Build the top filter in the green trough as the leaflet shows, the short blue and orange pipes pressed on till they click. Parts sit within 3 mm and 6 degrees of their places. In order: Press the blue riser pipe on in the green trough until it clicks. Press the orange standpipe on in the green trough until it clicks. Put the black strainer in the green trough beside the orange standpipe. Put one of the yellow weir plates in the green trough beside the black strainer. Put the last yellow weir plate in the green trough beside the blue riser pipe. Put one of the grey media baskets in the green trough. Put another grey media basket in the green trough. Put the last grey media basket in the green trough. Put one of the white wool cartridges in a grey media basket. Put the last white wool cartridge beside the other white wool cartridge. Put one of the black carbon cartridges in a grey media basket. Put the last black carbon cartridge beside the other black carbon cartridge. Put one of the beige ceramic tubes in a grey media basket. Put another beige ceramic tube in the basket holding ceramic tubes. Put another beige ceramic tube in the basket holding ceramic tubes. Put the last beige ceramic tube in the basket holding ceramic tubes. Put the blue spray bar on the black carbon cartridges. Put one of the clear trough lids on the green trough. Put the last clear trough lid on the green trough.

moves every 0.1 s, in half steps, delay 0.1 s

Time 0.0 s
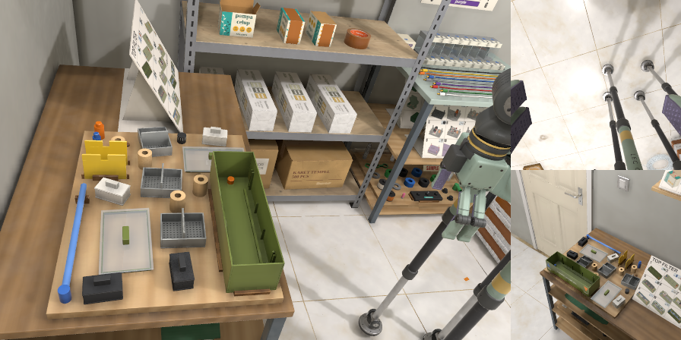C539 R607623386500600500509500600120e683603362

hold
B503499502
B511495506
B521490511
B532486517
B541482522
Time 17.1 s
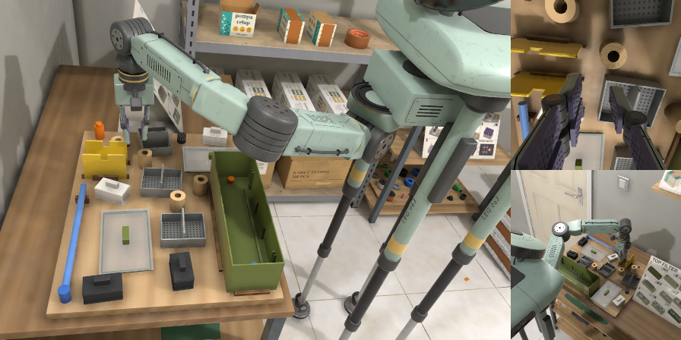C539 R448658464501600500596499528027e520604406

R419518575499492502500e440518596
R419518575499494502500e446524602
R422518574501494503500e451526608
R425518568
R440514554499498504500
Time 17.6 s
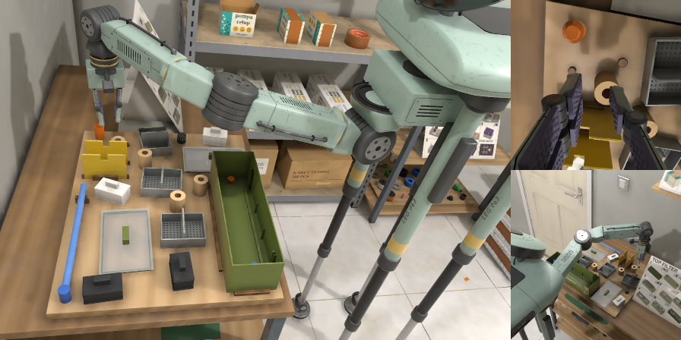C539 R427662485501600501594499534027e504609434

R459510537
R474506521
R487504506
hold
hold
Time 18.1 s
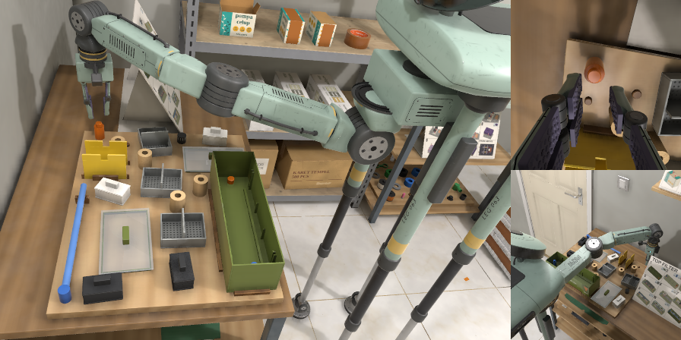C539 R419664492500600500594500534027e499614452

hold
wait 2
R498500499
R496500499
hold
hold
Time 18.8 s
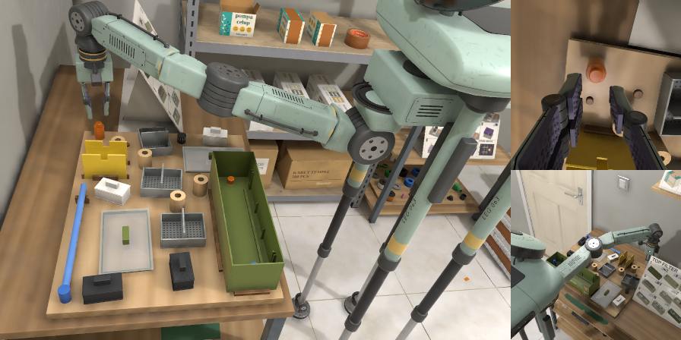C539 R419664492500600500594500534027e499614452

hold
R500522500500500500513
R500544500
R500554500
R500550500e497518491
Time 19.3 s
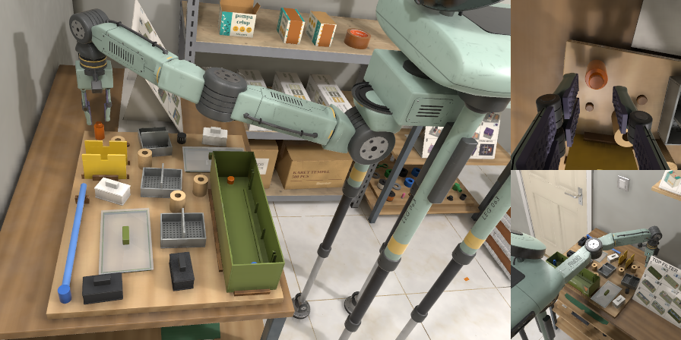C539 R419670492500600500594500534037e499616451

R500544500e498514493
R500534500
R500520500
R500506500
hold
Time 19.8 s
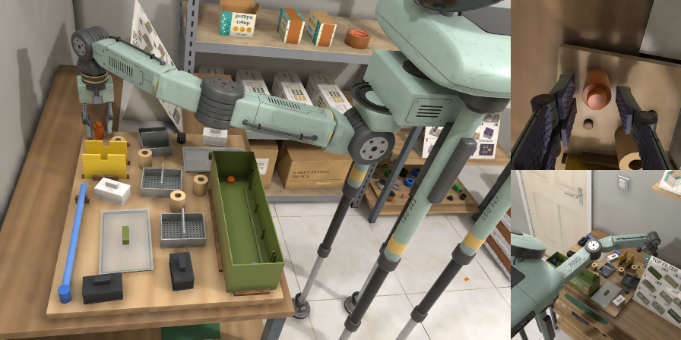C539 R419679492500600500594500534040e498620449

hold
R500500500500500500460
hold
hold
hold
hold
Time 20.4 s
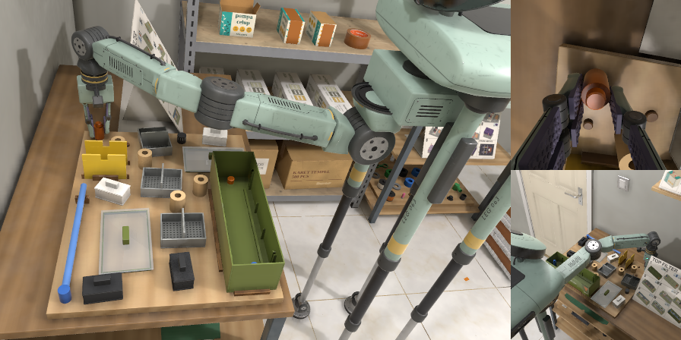C539 R419679492500600500594500534025e498620449

hold
hold
hold
R500488500
R500466500
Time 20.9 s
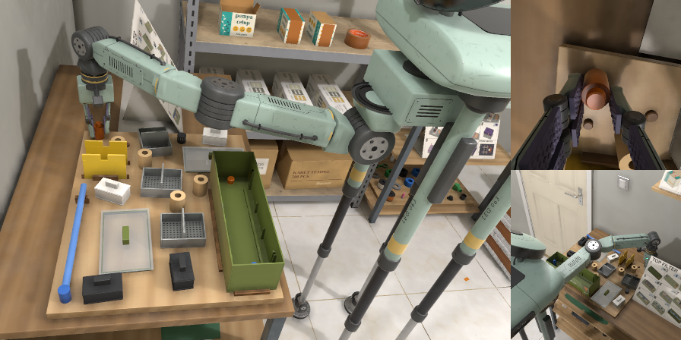C539 R419679492500600500594500534024e498620449

R509440499
R523418493
R543418484e520448450
R569430476e528448421
R589450470e538454403
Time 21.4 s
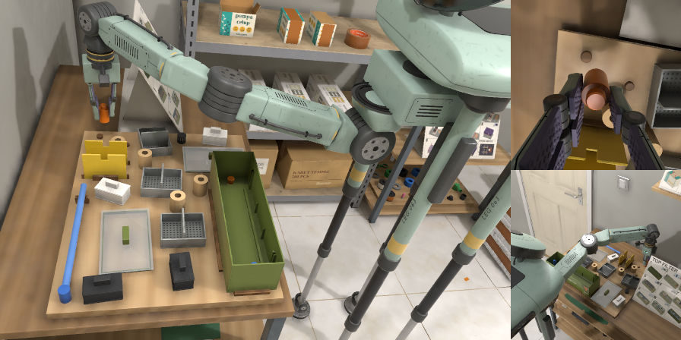C539 R425661490499600500594501534024e501611444

R599470467e544462403
R601482465e548470408
R603490466e550476415
R608494465e550492415
R608496463e547512419
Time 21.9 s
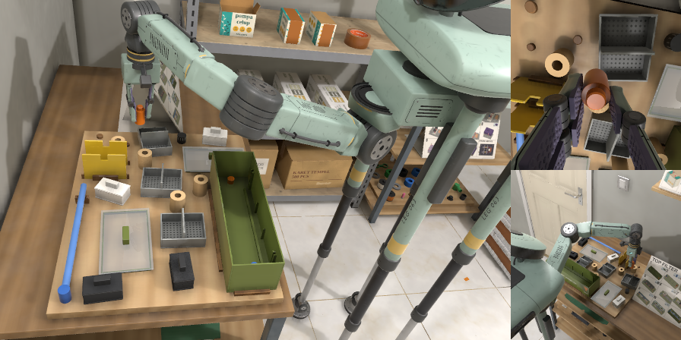C539 R452654481498600500594502534024e513601418

R606496465e549512425
R603496466e554500436
R608496465e562492438
R608496465e568492440
R605496467e568494446
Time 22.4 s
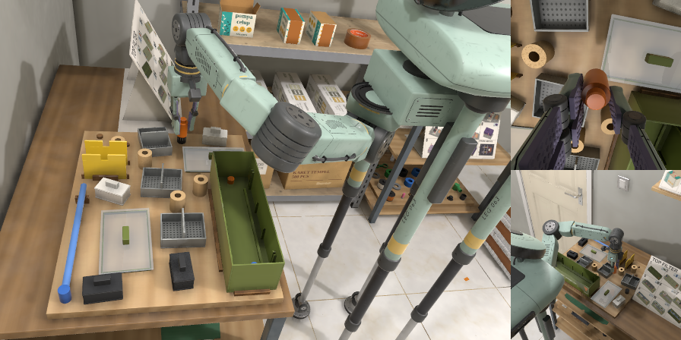C539 R481653471498600500594502534024e529601398

R606496465e569500449
R603496466e570504451
R594496469e568504459
R578496475
R556498482
